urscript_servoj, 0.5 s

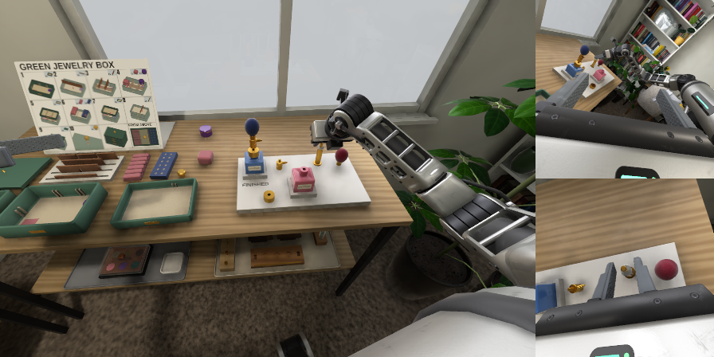R joints 29 43 -22 99 -151 79 37, 557 -361 867, 59 -16 -79, -26 -97 0, 30. L joints 27 40 2 101 -56 84 -27, 423 190 1085, 6 -100 -7, -90 -9 42, 110. Torso joints 379. Camera 116 -27 1254, 65 -23 -72, -34 -94 0
servoj([0.5104, 0.7589, -0.3774, 1.7267, -2.6421, 1.3756, 0.6381]) # right
rq_move(186) # right
servoj([0.4732, 0.6906, 0.0379, 1.7705, -0.9815, 1.4690, -0.4705]) # left
rq_move(0) # left
set_torso([0.379])

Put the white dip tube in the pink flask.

servoj([0.5098, 0.7572, -0.3787, 1.7237, -2.6440, 1.3718, 0.6376]) # right
rq_move(255) # right
